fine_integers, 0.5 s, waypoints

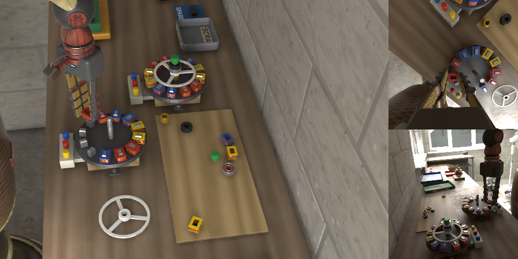R 390 26 94, 0 0 -100, 64 -77 0, 27. Camera 356 -916 984, 21 66 -72, 96 -26 4
39030,2596,9388,-29498,-10704,-21,2744

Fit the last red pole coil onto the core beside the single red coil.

39029,2407,9214,-29497,-10700,-9,2160
